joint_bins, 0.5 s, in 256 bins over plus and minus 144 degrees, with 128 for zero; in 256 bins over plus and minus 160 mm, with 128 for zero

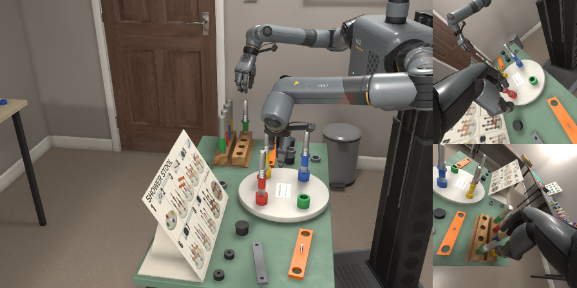R joints -21 66 24 119 94 -72 -39, 429 -419 262, 0 -1 -100, 66 75 0, 36, tips 17 20 124, 26 73 125, 6 73 125, -13 40 66. L joints 69 85 -73 115 131 -65 -77, 459 209 273, 1 -1 -100, 32 95 -1, 36, tips 16 -20 124, 26 -73 125, 6 -73 124, -13 -40 66. Torso joints 716. Base. Camera 800 1314 916, -12 -88 -46, -99 15 -3

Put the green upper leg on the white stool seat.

129 127 126 127 128 129 125 95 128 128 128 128 128 128 128 128 128 128 128 128 126 132 127 115 132 118 113 97 128 128 128 128 128 128 128 128 128 128 128 128 128 128 128 128
